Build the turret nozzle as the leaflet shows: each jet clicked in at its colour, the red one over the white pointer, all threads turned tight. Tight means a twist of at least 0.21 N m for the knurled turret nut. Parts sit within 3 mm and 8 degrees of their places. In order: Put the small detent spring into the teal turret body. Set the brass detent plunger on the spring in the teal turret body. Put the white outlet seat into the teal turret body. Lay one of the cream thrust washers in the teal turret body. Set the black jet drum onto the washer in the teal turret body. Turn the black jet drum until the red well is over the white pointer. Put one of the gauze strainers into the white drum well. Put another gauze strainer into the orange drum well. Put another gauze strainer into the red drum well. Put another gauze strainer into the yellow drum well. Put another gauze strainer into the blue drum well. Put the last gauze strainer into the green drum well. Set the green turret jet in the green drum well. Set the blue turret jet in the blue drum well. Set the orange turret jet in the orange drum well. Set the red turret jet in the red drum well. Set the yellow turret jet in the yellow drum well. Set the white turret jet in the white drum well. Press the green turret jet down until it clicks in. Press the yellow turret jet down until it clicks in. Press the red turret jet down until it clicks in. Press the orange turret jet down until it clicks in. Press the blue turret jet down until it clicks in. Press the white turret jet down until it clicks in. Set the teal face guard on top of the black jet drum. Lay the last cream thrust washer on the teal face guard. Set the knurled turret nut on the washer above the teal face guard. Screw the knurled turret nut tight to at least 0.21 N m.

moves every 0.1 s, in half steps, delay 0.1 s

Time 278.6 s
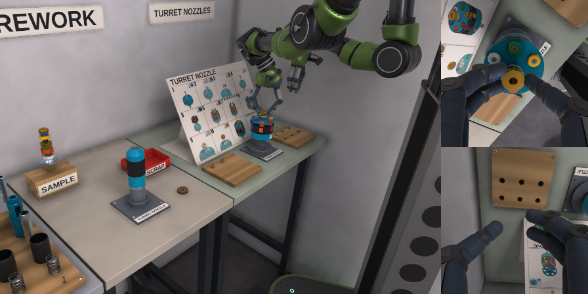C527 R578602572500600500447500415026t500478646i512521647m488521646e626553492 L544613534500600501591501458019t500519645i512483646m488482646e557528465

L501500494
L501500494498504501500
hold
hold
L501502494t500495498i500503499m500504499
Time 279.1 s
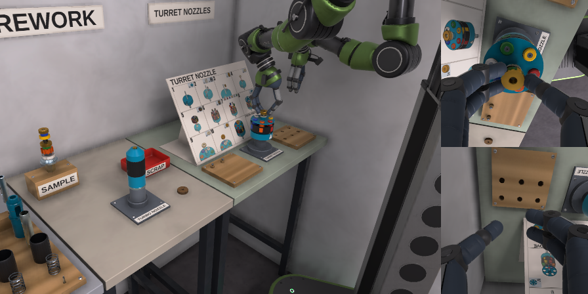C527 R577602571500600500447500415026t500478646i512521647m488521646e626553492 L544612534500600500585500447020t500519645i512483646m488482646e557527466

Lt500498500i500501500m500501500
L499502496t500501500i500499500m500499500
L498504497500496500500t500502500i500498500m500498500
L496504498500484500500t500503500i500497500m500497500
L496500501500470500500t500504500i500496500m500495500
L497498502500460500500t500513500i500488500m500488500
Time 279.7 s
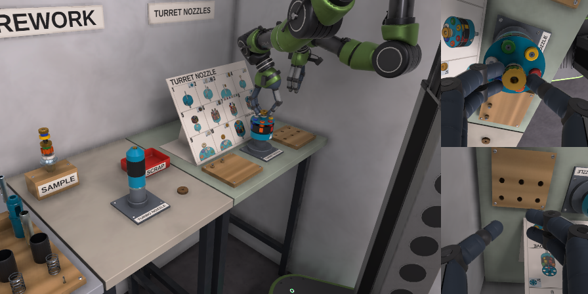C527 R577602571500600500447500415026t500478646i512521647m488521646e626553492 L544613534500600500589500454027t500523645i512479646m488479646e556527466

L496498501500454500500t500521499i500483500m500484500
L494498499500454500500t500516500
L494498499500454500500t500507500m500492500
L495498497501454502500t500500501
L495498497501454502500
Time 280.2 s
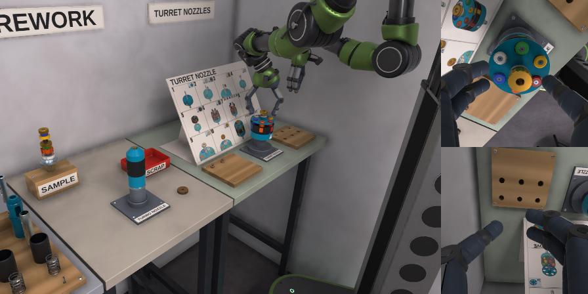C527 R577602572500600500447500415026t500478646i512521647m488521646e625553492 L542613534500600500599500487061t500541645i512463646m488463647e556532460

L493498495500454500500
L492498496502458499500t500499500
L491498495502470499500
L488500491
L488500484
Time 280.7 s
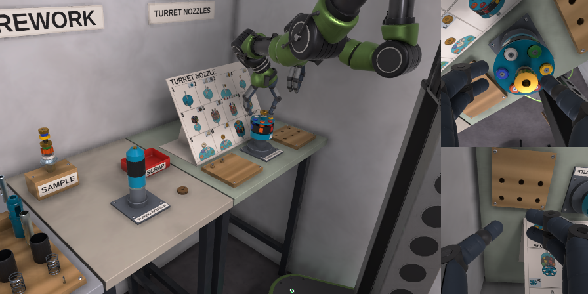C527 R577602571500600500447500415026t500478646i512521647m488521646e625553492 L540613534501600500599499514060t500539646i512463646m488462647e557536454

L485498474
L478500469
L468500472
L460498485
L456498499t500494499
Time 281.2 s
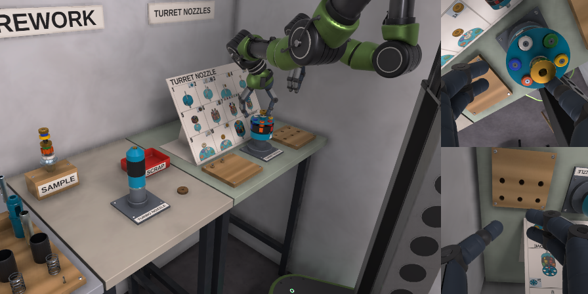C527 R578602571500600500447500415026t500478646i512521647m488521646e626553492 L535613529501600500599499514065t500544646i512463646m488462647e555538451

L458498515t500492499
L470498529t500492499
L485496540t500494500
L503498539
L522498531
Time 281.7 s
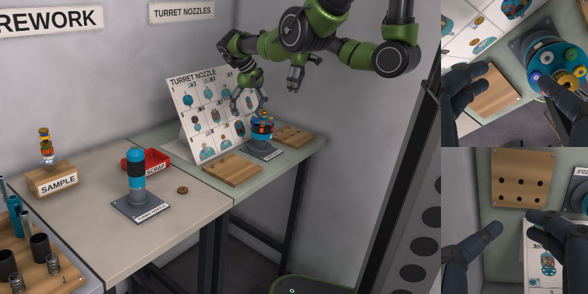C527 R577602572500600500447500415026t500478646i512521647m488521646e625553492 L529613534501600500599499514055t500535645i512463646m488462647e550531459

L535498521t500502500
L543498507t500503500
L543498494t500504500
L539500479t500507501
L532500470t500507501
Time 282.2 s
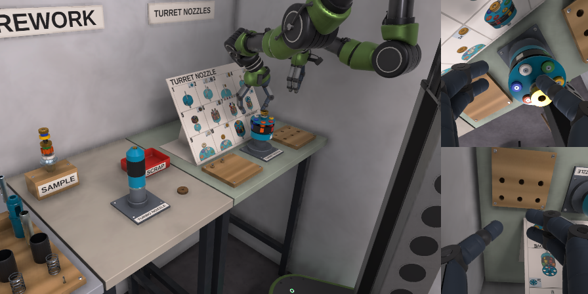C527 R577602572500600500447500415026t500478646i512521647m488521646e626553492 L537613537500600501599500514056t500536645i512463646m488462647e554533458

L518500458t500506501
L501500456t500503500
L481500464t500501500
L469500474t500499500
L460498488t500497500
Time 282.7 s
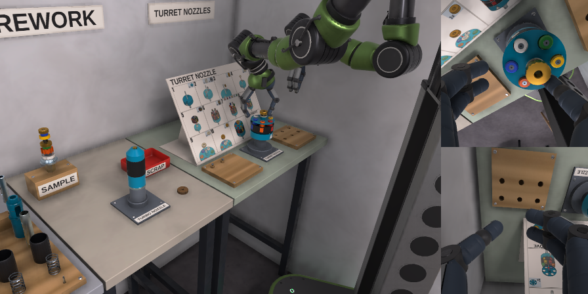C527 R578602571500600500447500415026t500478646i512521647m488521646e626553492 L537613529500600501599499514064t500543646i512463646m488462647e556538451

L459498499
L461498515t500493499
L468496528t500491499
L482496542t500491499
L502496542t500496500
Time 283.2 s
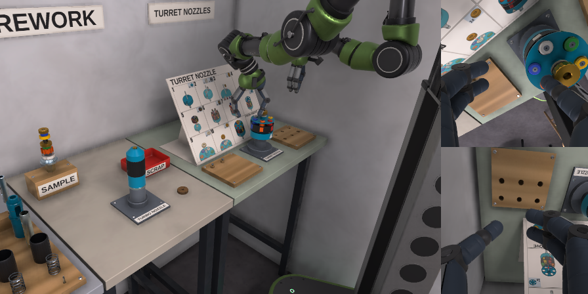C527 R577602571500600500447500415026t500478646i512521647m488521646e625553492 L529614532501600500599499513058t500537645i512463646m488462647e551533457

L522498534
L535498521t500501501
L543498507t500503501
L543498494t500504500
L539500479t500506500
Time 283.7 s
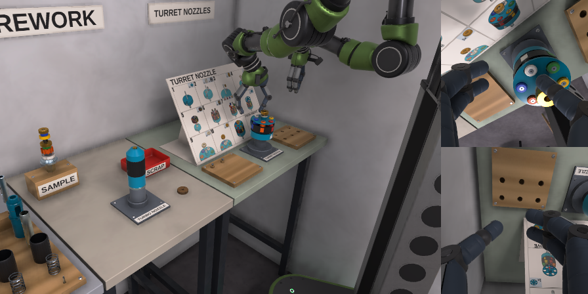C527 R577602572500600500447500415026t500478646i512521647m488521646e626553492 L535613537500600500599500514054t500534645i512463646m488462647e553531460

L532500470500500500500t500507500
L516502459
L499500457t500502500
L481498464
L471500472
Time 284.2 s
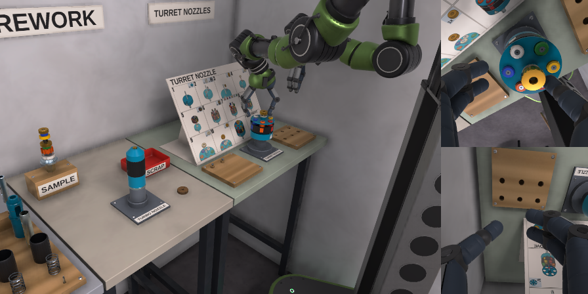C527 R578602571500600500447500415026t500478646i512521647m488521646e626553492 L538614531500600500599500514063t500542645i512463646m488462647e557537453

L462500487t500497500
L459500499
L460498514t500493500
L467496529t500491500
L481496540t500491500
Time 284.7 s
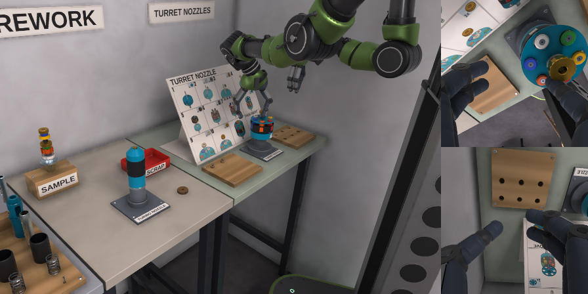C527 R577602571500600500447500415026t500478646i512521647m488521646e625553492 L530614530501600500599499513061t500540645i512463646m488462647e552534455

L501498540t500495500
L522498534
L536498523t500500501
L545496508t500502500
L543498494t500504500
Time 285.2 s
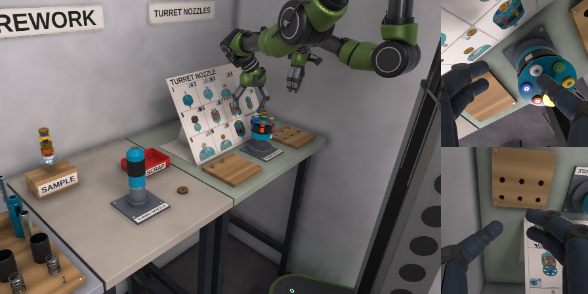C527 R577602572500600500447500415026t500478646i512521647m488521646e626553492 L533614537500600500599500514054t500534646i512463646m488462647e552530461

L539500479t500505500
L532500470t500507500
L516502459
L499500457t500503500
L481498464
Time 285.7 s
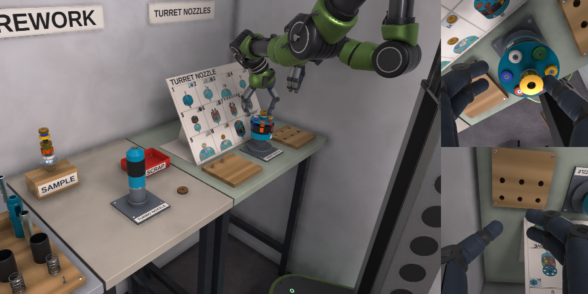C527 R578602571500600500447500415026t500478646i512521647m488521646e626553492 L539614532500600500599500514062t500541645i512463646m488462647e557537453

L469500471
L460500488t500497500
L459500499
L461498515t500493500
L468496528t500491500
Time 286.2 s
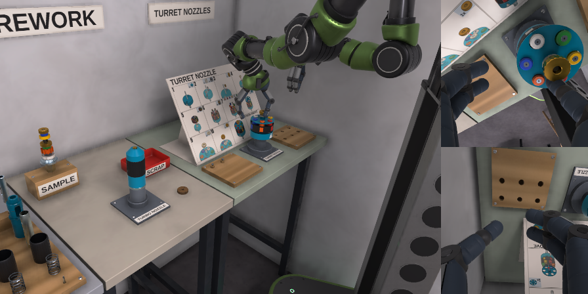C527 R578602571500600500447500415026t500478646i512521647m488521646e625553492 L532614528501600499599499513065t500545645i512463646m488462647e553536453

L482496542t500491500
L501498540t500495500
L522498534t500499500
L536498523t500501500
L545498508t500503500
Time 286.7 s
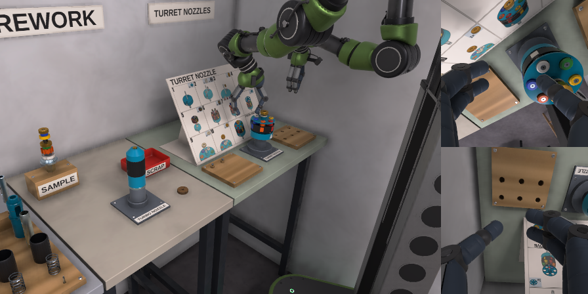C527 R577602572500600500447500415026t500478646i512521647m488521646e625553492 L532614537500600500599500514055t500534645i512463646m488462647e551529461

L545498492t500504500
L539500479t500505500
L530500471t500506500
L519500472t500505500
hold
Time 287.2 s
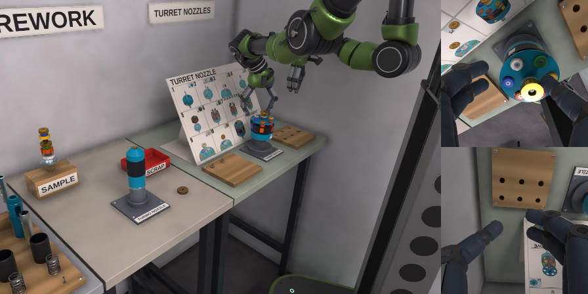C527 R577602572500600500447500415026t500478646i512521647m488521646e626553492 L539614534500600500599500514061t500540645i512463646m488462647e556536455

L504498492t500501501
Lt500499500
hold
Lt500498500
L507498499
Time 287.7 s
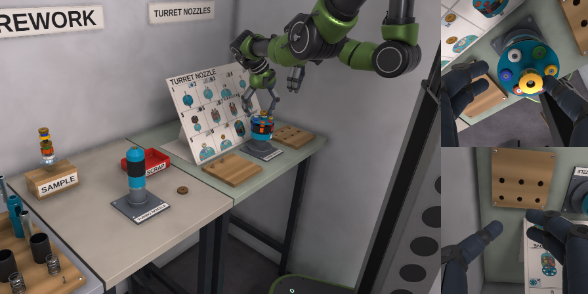C527 R577602572500600500447500415026t500478646i512521647m488521646e625553492 L539614534500600500599500514060t500540645i512463646m488462647e556536455

L512498499
L512498499
hold
hold
hold
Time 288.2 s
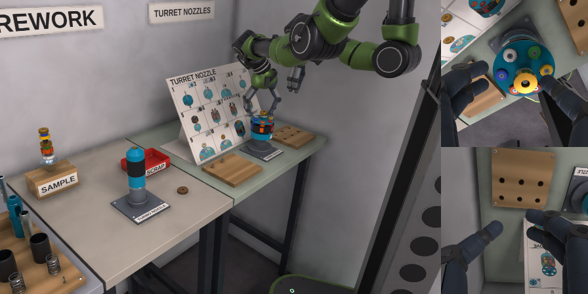C527 R577602571500600500447500415026t500478646i512521647m488521646e626553492 L541614534500600500599500514060t500539646i512463646m488462647e557536455

L495498497
L489498493
L486498483
L486498473
L478498469
L469500471
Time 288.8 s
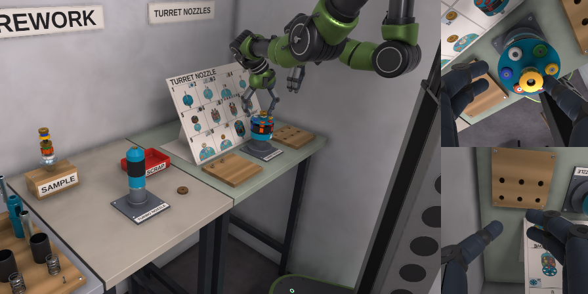C527 R577602572500600500447500415026t500478646i512521647m488521646e626553492 L539614531500600500599500514062t500541646i512463646m488462647e557538452

L460498485
L456498496t500495499
L458498515t500492499
L467498529t500490499
L483496539t500491500
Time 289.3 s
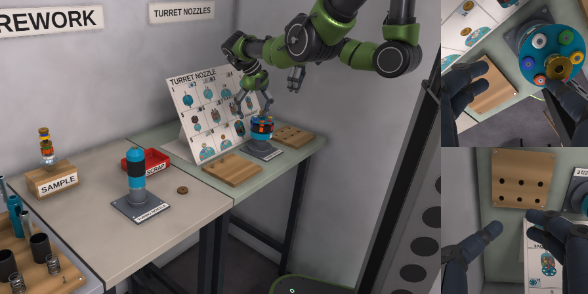C527 R578602571500600500447500415026t500478646i512521647m488521646e625553492 L531614529501600500599499513062t500542645i512463646m488462647e552534455

L501496543
L522498534
L535498521t500503500
L543496507t500505500
L543498494t500506500
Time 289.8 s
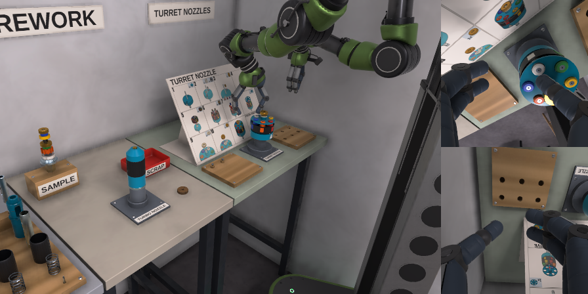C527 R577602572500600500447500415026t500478646i512521647m488521646e625553492 L532614537500600500599500514055t500534645i512463646m488462647e551529461

L539500479t500507501
L532500470t500507501
L515500460
L499500460
L481498466t500499500
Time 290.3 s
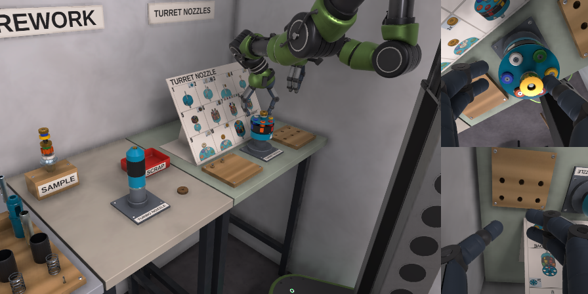C527 R578602571500600500447500415026t500478646i512521647m488521646e626553492 L539614533500600500599500514062t500542646i512463646m488462647e557537453

L471500472t500497499
L462498487
L458500498t500495499
L460498514t500492500
L467496529t500490500
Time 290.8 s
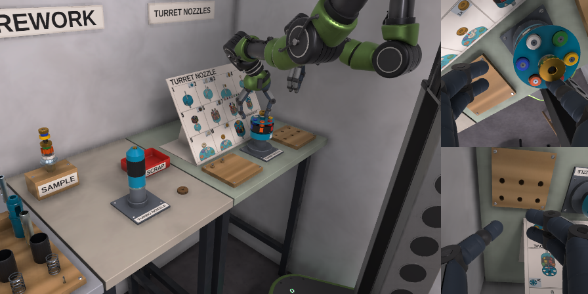C527 R578602571500600500447500415026t500478646i512521647m488521646e625553492 L533614528501600500599499513066t500546645i512463646m488462647e553536453

L483496539t500491500
L501496543
L520496535
L536498523t500501500
L543498507t500504500
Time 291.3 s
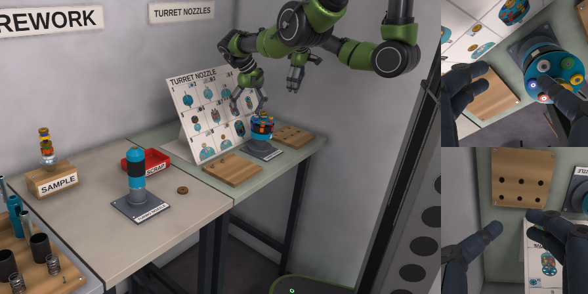C527 R577602572500600500447500415026t500478646i512521647m488521646e625553492 L531614536500600500599500514054t500534645i512463646m488462647e551529461

L543498494t500505500
L539500479t500506501
L532500470t500507501
L516500459
L498500458
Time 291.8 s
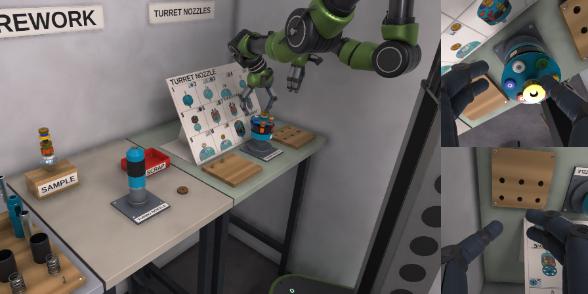C527 R577602572500600500447500415026t500478646i512521647m488521646e626553492 L539614535500600500599500514061t500541646i512463646m488462647e556536455

L480498465
L469500474t500499500
L460498488t500497499
L459500499t500496499
L461498515t500493499
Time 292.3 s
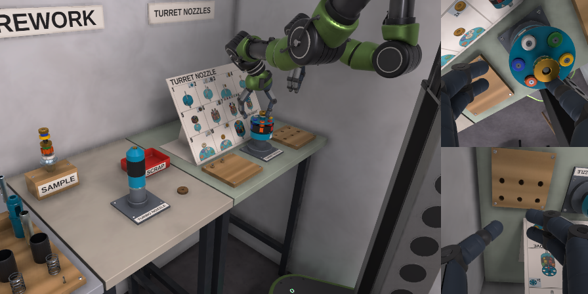C527 R577602571500600500447500415026t500478646i512521647m488521646e625553492 L534614528501600500599499514066t500546646i512463646m488462647e554537452

L468496528t500491500
L484496541t500492500
L501496543
L520496535t500498500
L533498525
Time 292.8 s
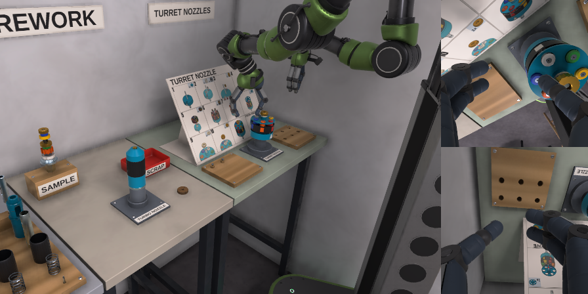C527 R577602571500600500447500415026t500478646i512521647m488521646e625553492 L529614534500600500599500514056t500536645i512463646m488462647e550531459

L529498521t500502500
L516498518
L522498508t500504500
L536498494
L543500474
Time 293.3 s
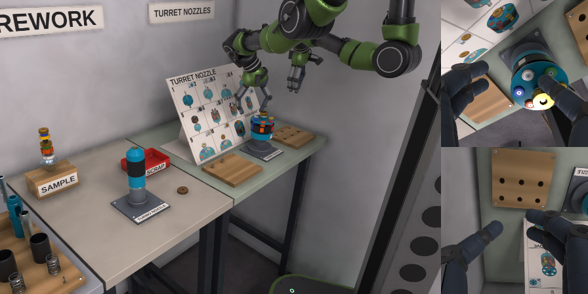C527 R577602571500600500447500415026t500478646i512521647m488521646e626553492 L535614539500600500599500514058t500538645i512463646m488462647e552528463

L539498459
L526498465
hold
hold
hold
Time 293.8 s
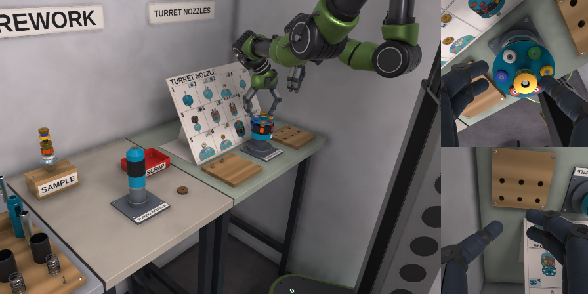C527 R578602571500600500447500415026t500478646i512521647m488521646e626553492 L541614534500600500599500514059t500539645i512463646m488462647e557536455

hold
L507498499t500496500i500504500m500504500
L516498498t500491500i500509500m500509500
L520498497t500488500i500512500m500512500
L520498497500494500500t500498500i500501500m500502500
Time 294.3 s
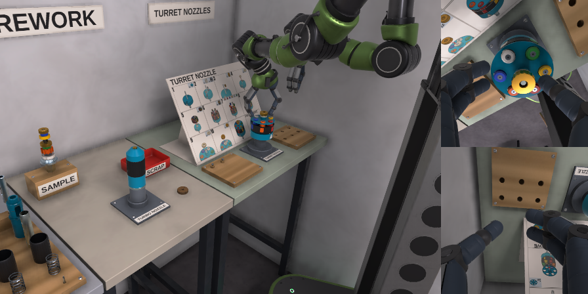C527 R577602572500600500447500415026t500478646i512521647m488521646e625553492 L542614534500600500599500514052t500535645i512466646m488466647e558537455

L514498499500458500500t500491498i500507499m500507498
L507500499500420500500t500498500i500501500m500502500
L502498499501392502500t500491498i500507499m500507499
L502498499501382502500t500500501i500502501m500501501
L502498499501378502500t500496500i500504500m500503500
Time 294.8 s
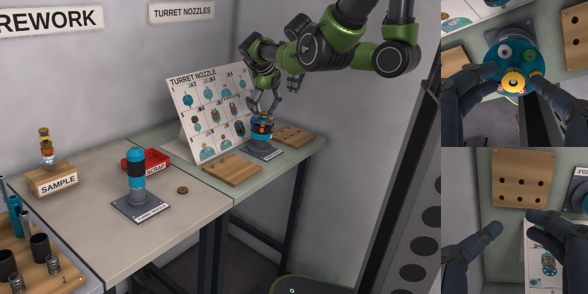C527 R577602572500600500447500415026t500478646i512521647m488521646e625553492 L544614534500600500587501550034t500525644i512474646m488474646e562542447

L502498499502378499500t500489497i500509498m500509498
L500498500502378499500t500498500i500502500m500503500
L500498500503384500500t500505502i500498501m500498501
L501498502503418500500t500508502
hold
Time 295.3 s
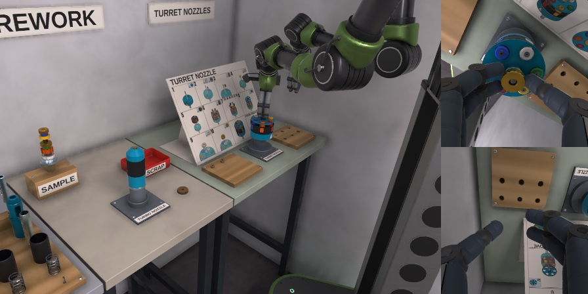C527 R577602572500600500447500415026t500478646i512521647m488521646e625553492 L544614535500600499506501600028t500523645i512478646m488478646e570549435

Lt500501500
Lt500496500i500504500m500504500
L502498496t500490500i500505500m500505500
Lt500495500i500505500m500505500
Lt500495500i500501500m500505500
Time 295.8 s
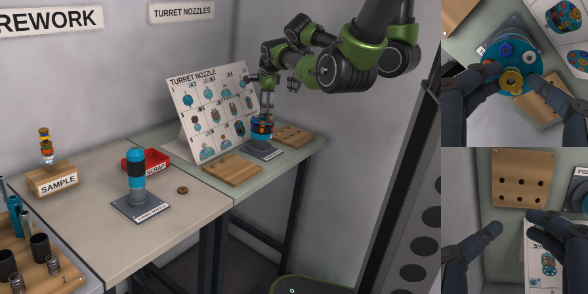C527 R577602572500600500447500415026t500478646i512521647m488521646e625553492 L544614535500600500495500600024t500520645i512479647m488479647e570549435

Lt500497499i500504499m500504499
Lt500488495i500510496m500509496
Lt500482491i500515494m500514494
hold
L502496499501506502500t500483493i500515495m500515495
L502496496500538500500
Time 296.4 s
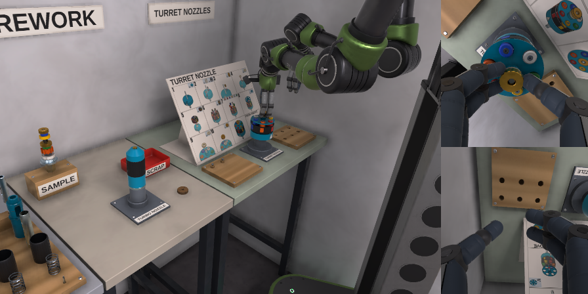C527 R577602572500600500447500415026t500478646i512521647m488521646e625553492 L544615535500600500495500600018t500517644i512482646m488482646e570549435

L502496496500574500500t500483493i500516495
L502496496500602500500
L503498498502612499500t500481492i500516494m500515494
L503498498502616499500i500517493
L503496498502616499500
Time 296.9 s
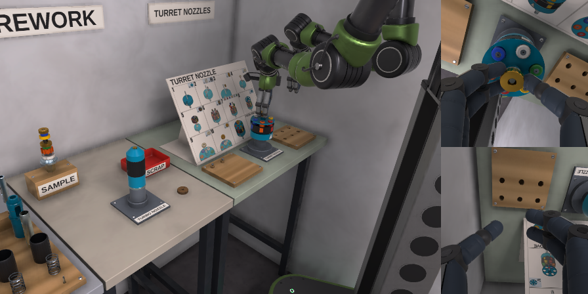C527 R577602572500600500447500415026t500478646i512521647m488521646e625553492 L544615534499600499553501585017t500517644i512482646m488483646e565546441

L502496496502616499500
L502496496500616497500
L502496496499616498500
L502496496499616498500
L502496496499616498500
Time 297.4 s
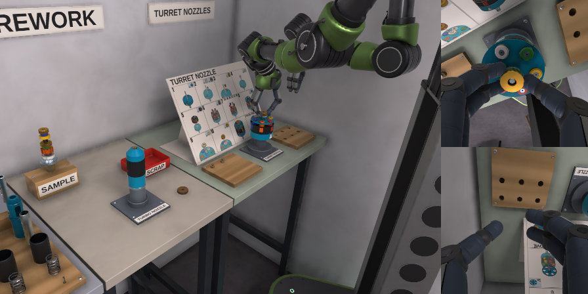C527 R577602571500600500447500415026t500478646i512521647m488521646e625553492 L544615534499600501599501513017t500517644i512482646m488483646e558536455

L501496494499610498500
L501496494499578498500
hold
L502496496498514501500
L502496496
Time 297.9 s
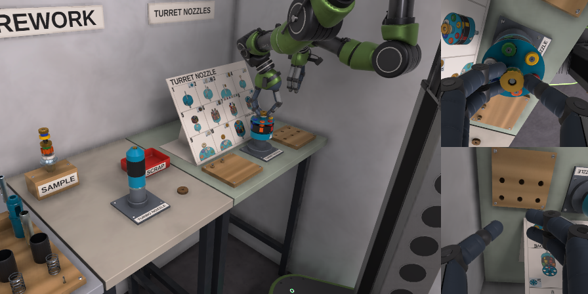C527 R577602572500600500447500415026t500478646i512521647m488521646e626553492 L544615534501600501590499455017t500517644i512482646m488483646e556527466

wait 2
Lt500486495i500512496m500510497
Lt500496499i500503499m500503499
Lt500501500i500499500m500499500
Lt500502500i500498500m500498500
Lt500503500i500497500m500497500
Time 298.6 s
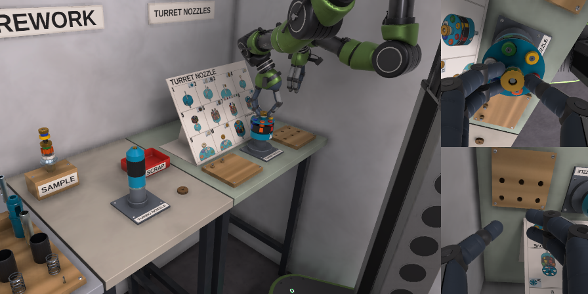C527 R577602571500600500447500415026t500478646i512521647m488521646e626553492 L544614534500600500589500455021t500520645i512481646m488482646e556527466

Li500497500m500496500
Lt500502500
hold
Lt500502500i500499500m500498500
Lt500502500i500499500
L502500496500490500500t500502500i500499500
L500500497500458500500i500499500m500499500
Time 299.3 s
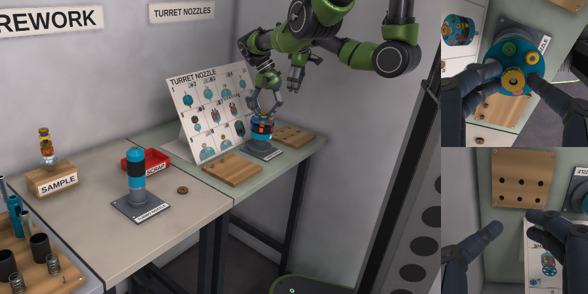C527 R577602572500600500447500415026t500478646i512521647m488521646e626553492 L544614534500600500589500455029t500523645i512477646m488477646e556527466

L502500499500422500500
L502498499500396500500
L503498498500388500500
L503498498502386499500
L503498498502386499500
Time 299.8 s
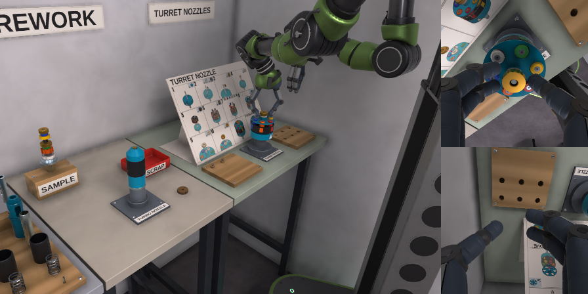C527 R577602571500600500447500415026t500478646i512521647m488521646e626553492 L544614534499600500599501517031t500524645i512476647m488476646e560539452

L502498499502384499500
L500498500500384500500
L500498500501384502500
L502498499501386502500
L500498497503386500500
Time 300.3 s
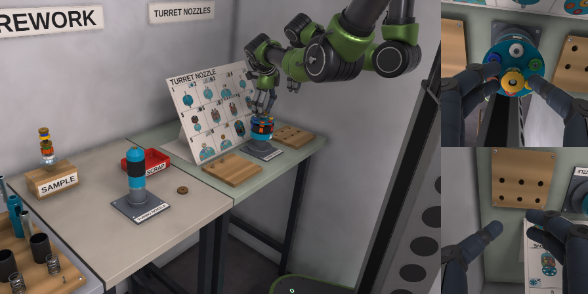C527 R577602572500600500447500415026t500478646i512521647m488521646e625553492 L544614535500600499550501586031t500524645i512476647m488476646e567547439

L502498499503394500500
L500498500503428500500
L503498500503464500500
hold
Lt500496500i500505500m500504500
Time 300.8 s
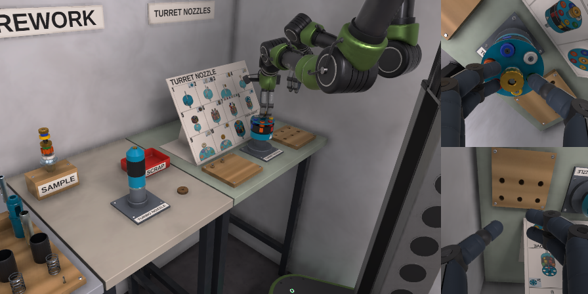C527 R577602571500600500447500415026t500478646i512521647m488521646e625553492 L544614535500600500496500600031t500524645i512476647m488476646e570549435

hold
Li500505500m500504500
Lt500496501i500505500m500499500
hold
Lt500496500i500500499
